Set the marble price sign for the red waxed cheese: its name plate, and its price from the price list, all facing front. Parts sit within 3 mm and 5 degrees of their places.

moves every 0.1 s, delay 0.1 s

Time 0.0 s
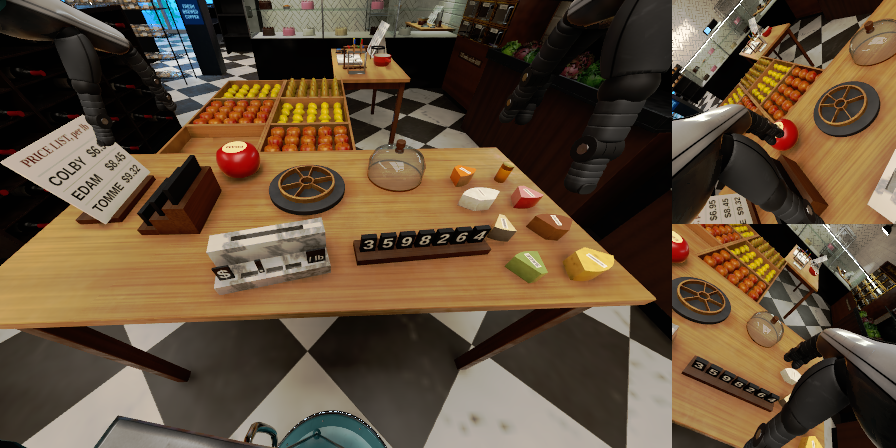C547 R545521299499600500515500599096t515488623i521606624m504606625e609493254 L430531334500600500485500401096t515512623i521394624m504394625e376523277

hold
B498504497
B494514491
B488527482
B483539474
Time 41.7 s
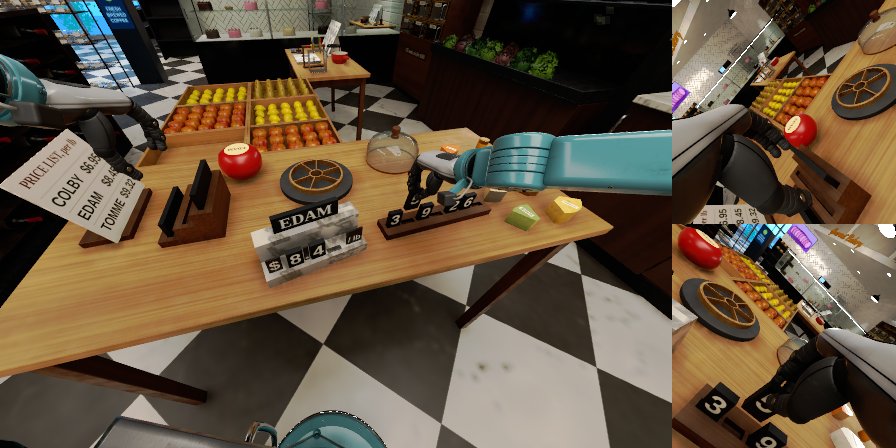C547 R546577353492596526472473592007t515535624i521557625m504558625e609515272 L421547336498598520491519402054t515488624i521419626m504418625e367531259

R448491475496496499500e473483514
R446495473496496498500
R445496473496495498500
R446499473495495498500
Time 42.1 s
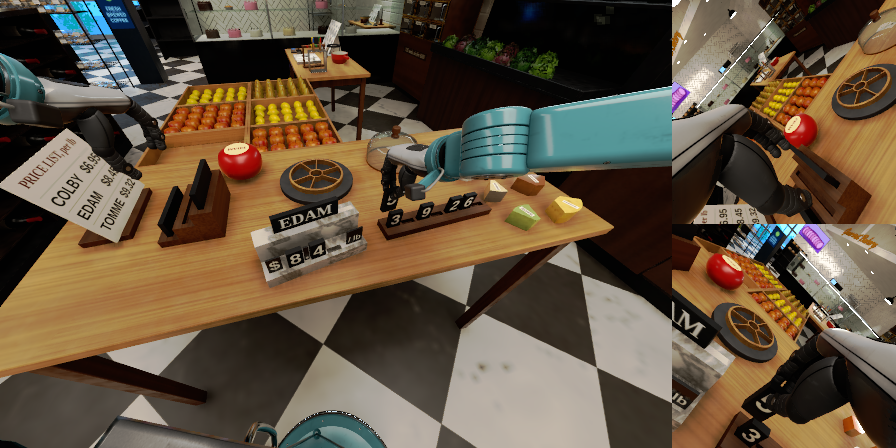C547 R526572343493598521467478592007t515535624i521557625m504558625e599507277 L421547336498598520491520402054t515488624i521419626m504418625e367531259

R448502474495496499500e461490515
R451505476496496499500
R464513483498497499500
R479523490
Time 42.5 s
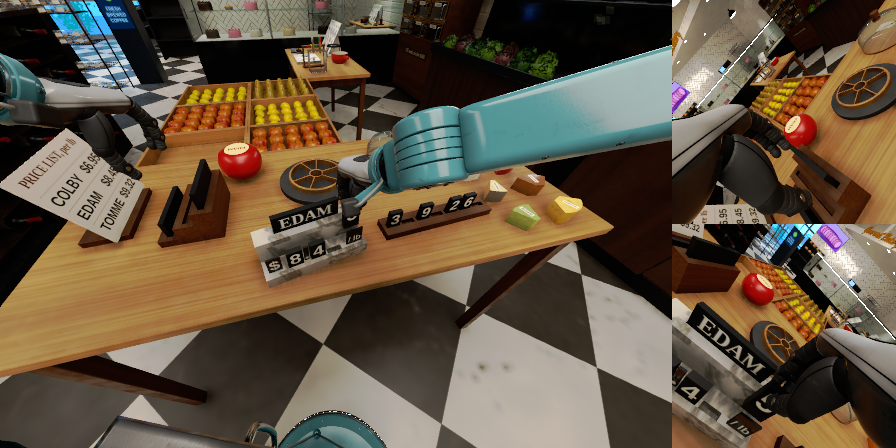C547 R504572332494599514460485591007t515535624i521557625m504558625e583503283 L421547336498598520491519402054t515488624i521419626m504418625e367531259

R492527496499499500500
R498526498e495515508
R500516500
R500506500
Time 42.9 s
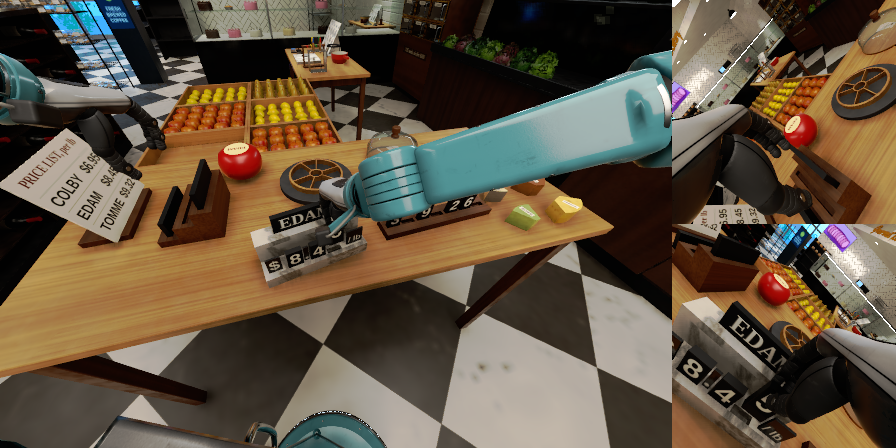C547 R499582329495599512459487590007t515535624i521557625m504558625e578509288 L421547336498598520491519402054t515488624i521419626m504418625e367531259

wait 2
R500500500
hold
R499502499503501501500
R499504499505501502500
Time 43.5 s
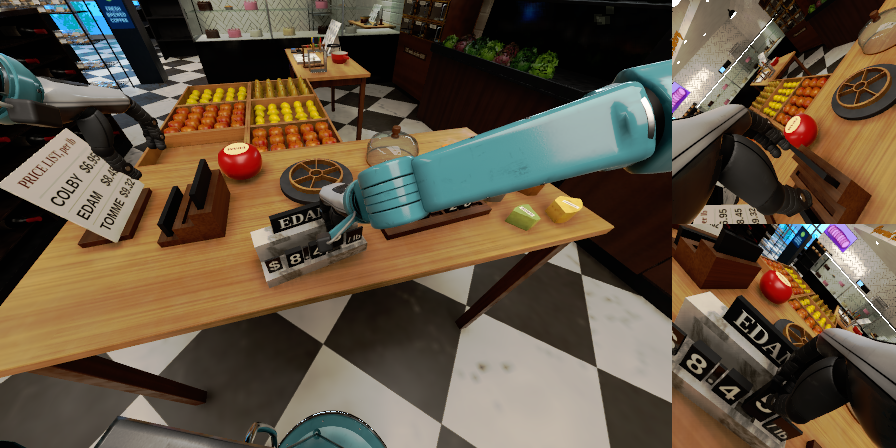C547 R499584329494599512459486590007t515535624i521557625m504558625e578510288 L421547336498598520491520402054t515488624i521419626m504418625e367531259

R499505499505501502500
R500504500
R500505500m501495498
R500506500
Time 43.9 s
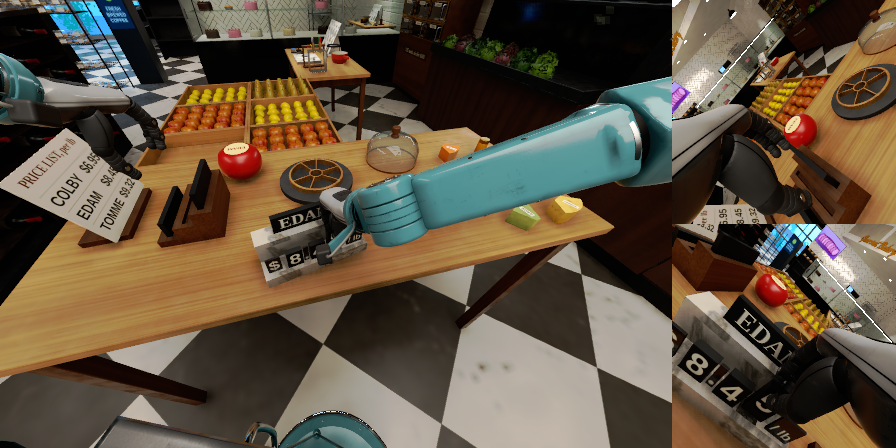C547 R498585329492598518460480590007t515535624i521557625m504558625e578513289 L421547336498598520491519402054t515488624i521419626m504418625e367531259

R500506500
R500505500
R500505500
R500505500
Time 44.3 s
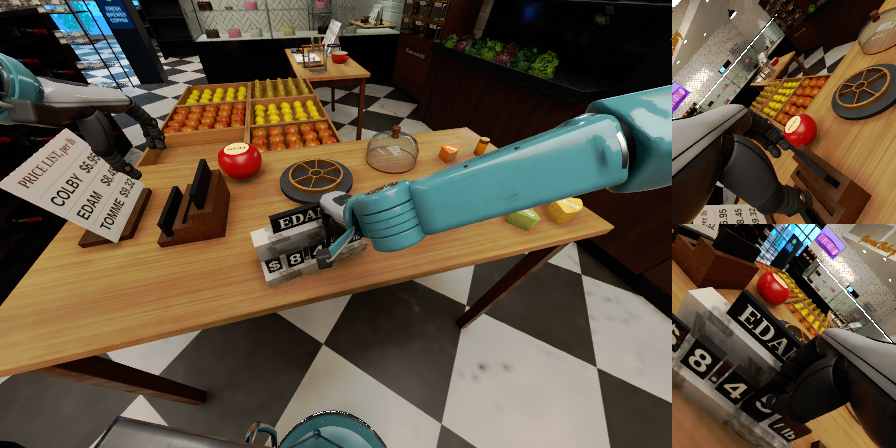C547 R498588329492598518460480590007t515535624i521557625m505558625e578514290 L421547336498598520491519402054t515488624i521419626m504418625e367531259

R500505500501500500500
R500506499502500501500
R501506498502500501500
R501505499502500501500e500504501
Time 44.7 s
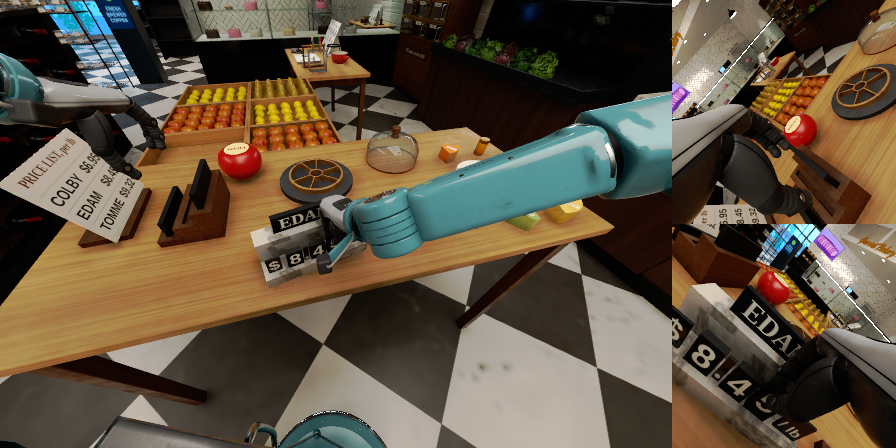C547 R498590329492598519460479589007t515535624i521557625m505558625e578517291 L421547336498598520491520402054t515488624i521419626m504418625e367531259

R500503500
hold
hold
hold
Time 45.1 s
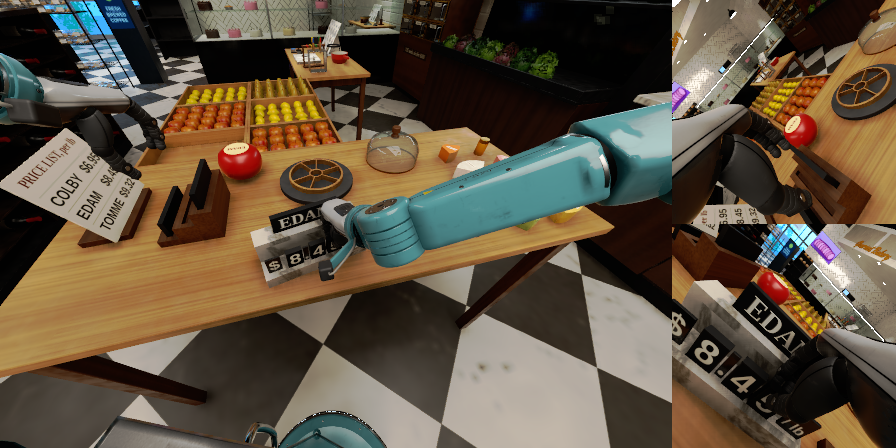C547 R498591329491597521461477589007t515535624i521557625m505558625e578518291 L421547336498598520491520402054t515488624i521419626m504418625e367531259

R500500499t500505498i500497499m500498499
R501500499t499500500i500499500m500499500
R501500499t500499500i500501500m500501500
Rt500499500i500502500m500502500
Rt500498500i500503500m500503500
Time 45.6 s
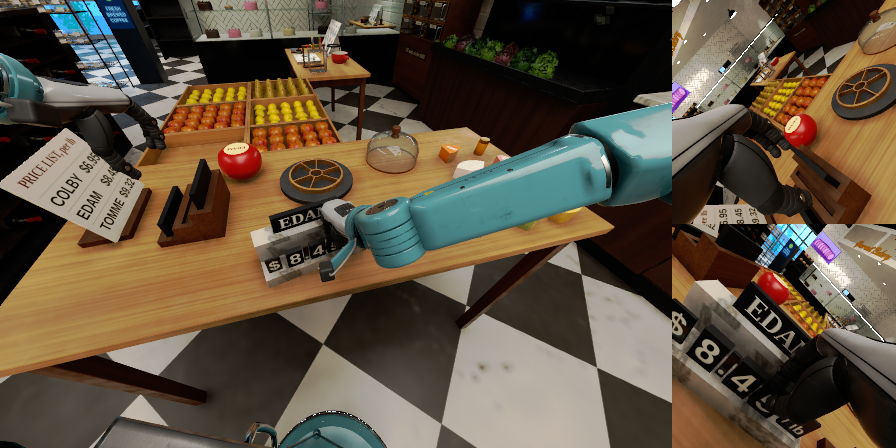C547 R499591329491597521460477589010t515533624i522558625m505558626e579518291 L421547336498598520491520402054t515488624i521419626m504418625e367531259

Rt500498500i500503500m500503500
Ri500503500m500503500
hold
hold
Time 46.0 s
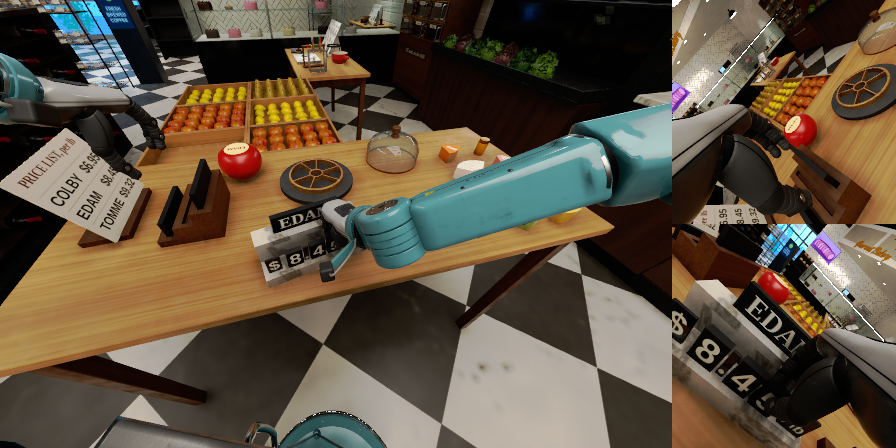C547 R499591329491597521460477589015t515531624i522561625m504562625e579518291 L421547336498598520491520402054t515488624i521419626m504418625e367531259

hold
R500484500
R500468500
R501460499e505471488
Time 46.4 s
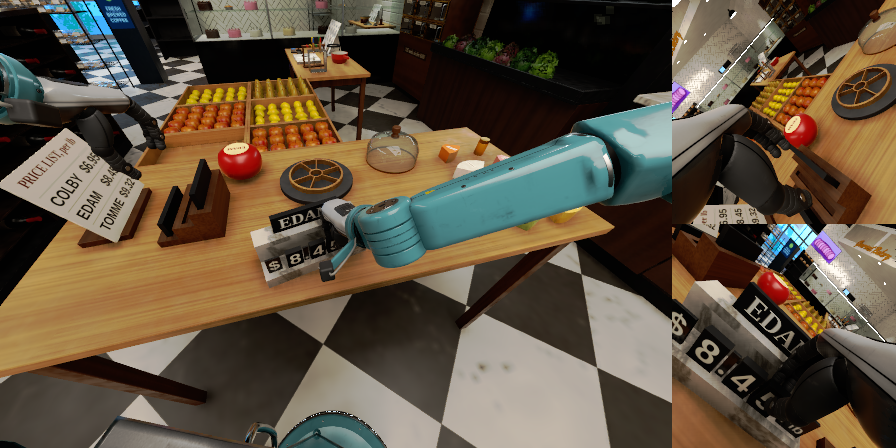C547 R499589329491597521460477589016t515531624i522562625m504563625e579516290 L421547336498598520491519402054t515488624i521419626m504418625e367531259

R501463499e502470487
R501476499e502481491
R501492500500500500500
hold
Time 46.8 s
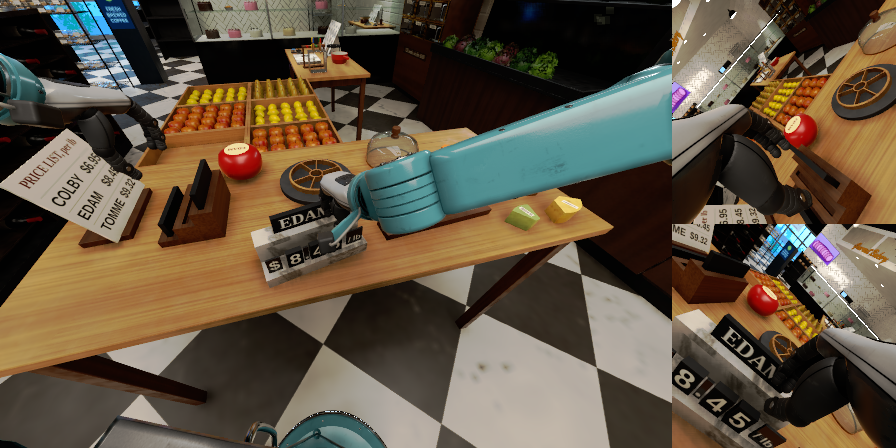C547 R499575329491597521461477589016t515531624i522562625m504563625e580506286 L421547336498598520491520402054t515488624i521419626m504418625e367531259

R500500500
hold
R504493497t500495500i500505500m500505500
R511481494t500489500i500511500m500511500
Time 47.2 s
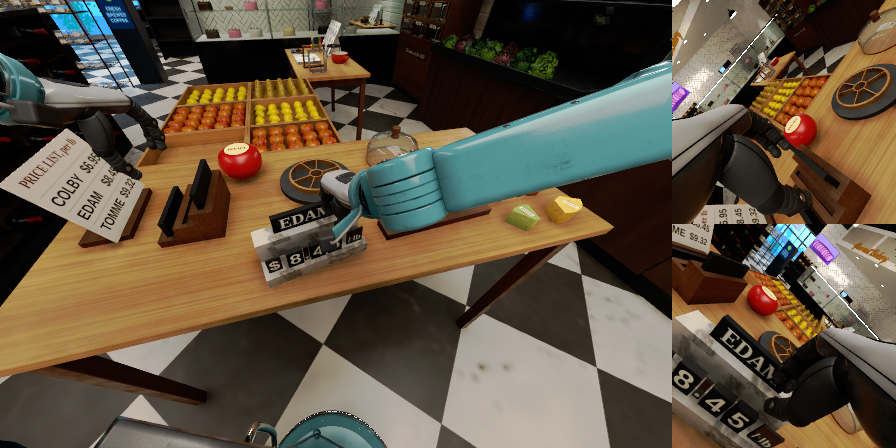C547 R499575328491597521460477589017t515531624i522563625m504563625e581506286 L421547336498598520491519402054t515488624i521419626m504418625e367531259

R520473490t500485500i500515500m500515500
R525474487t500486500i499514500m500514500e526481477
R528477485
R529478485i500504500
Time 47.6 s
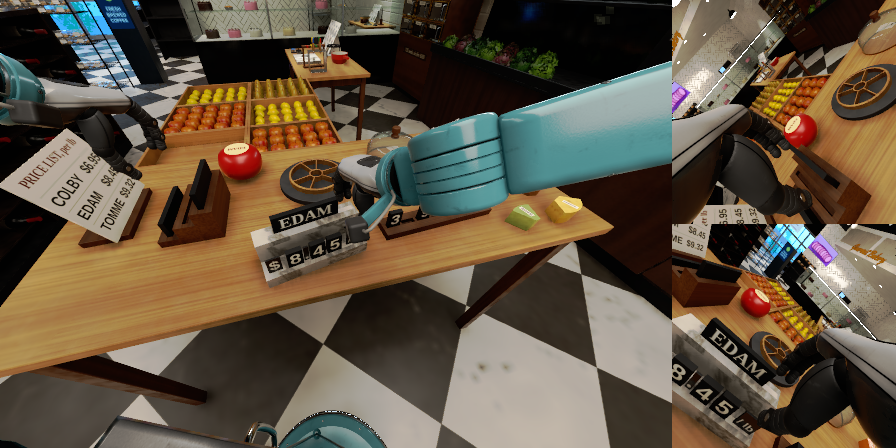C547 R508565324491597522460476589049t515515625i521579625m504580626e589500279 L421547336498598520491520402054t515488624i521419626m504418625e367531259

R529478485
R529478485
R522482488
R511491493
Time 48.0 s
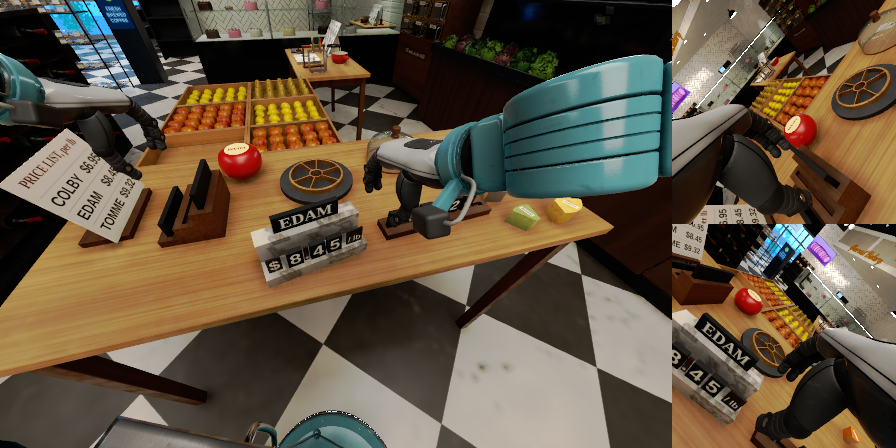C547 R520555317491597522460476589054t515512624i521581625m504582625e601496267 L421547336499598520491520402054t515488624i521419626m504418625e367531259

hold
hold
hold
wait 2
R500500501
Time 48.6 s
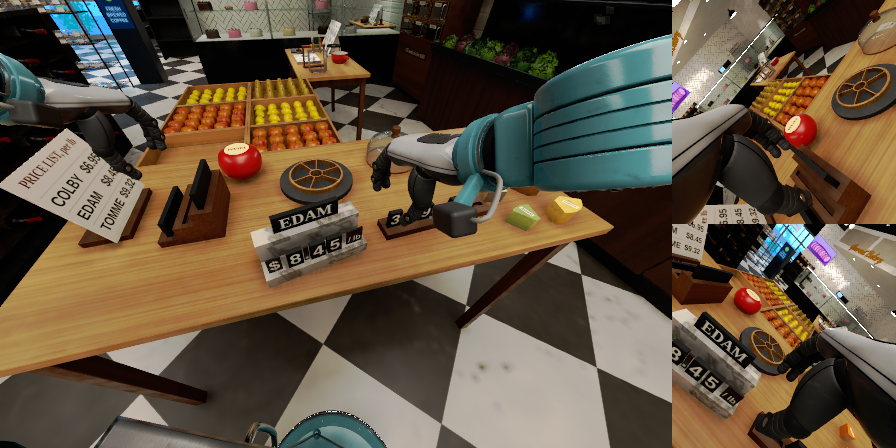C547 R521554316491597521460477589054t515512624i521581625m504582625e604496264 L421547336498598520491520402054t515488624i521419626m504418625e367531259

R501500501
hold
hold
hold
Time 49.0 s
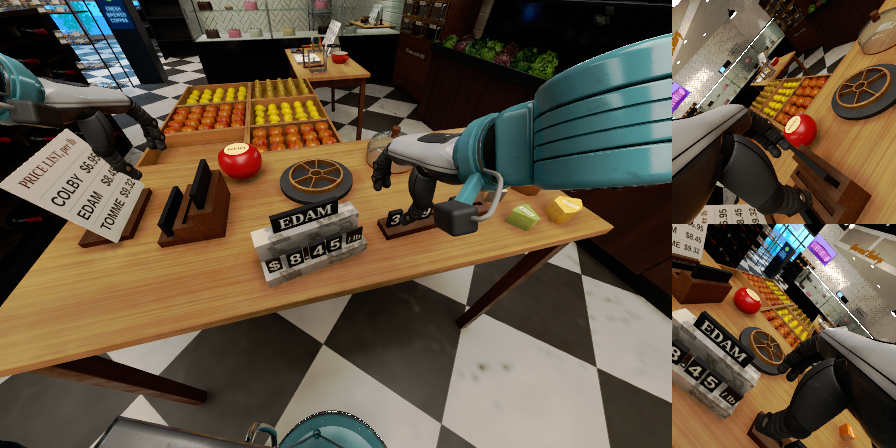C547 R522554317491597521460477589054t515512624i521581625m504582625e604496264 L421547336498598520491520402054t515488624i521419626m504418625e367531259

hold
hold
hold
hold
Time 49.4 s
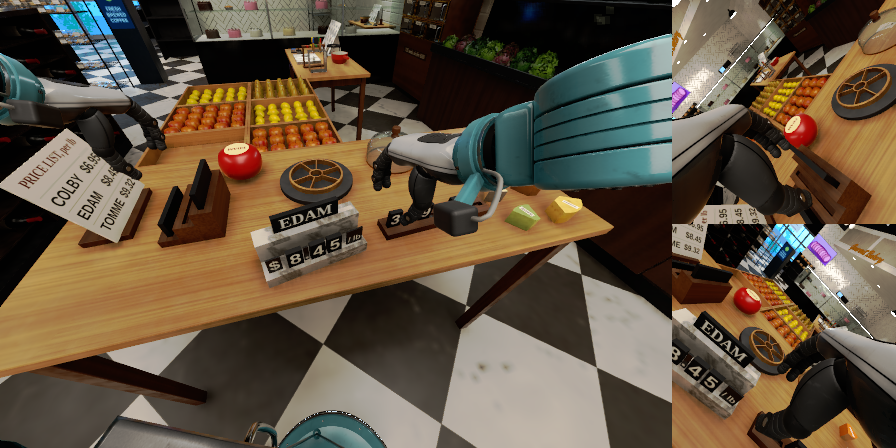C547 R522554317491597521460477589054t515512624i521581625m504582625e604496264 L421547336498598520491520402054t515488624i521419626m504418625e367531259

hold
hold
hold
hold
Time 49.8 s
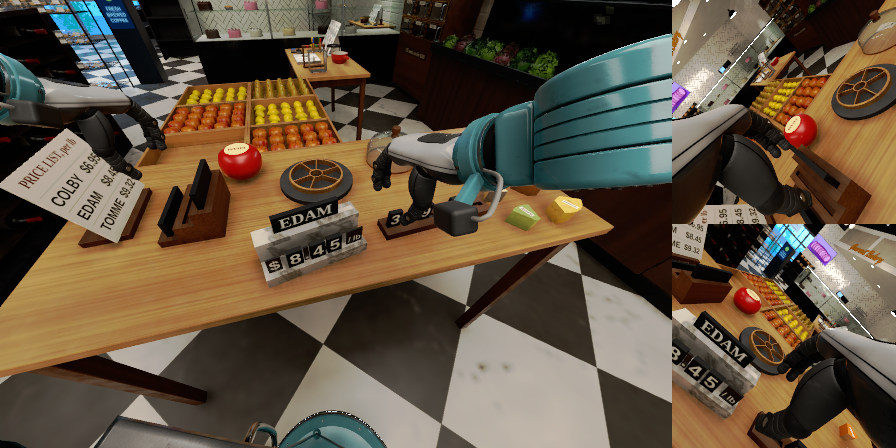C547 R522554317491597521460477589054t515512624i521581625m504582625e604496264 L421547336498598520491520402054t515488624i521419626m504418625e367531259

done
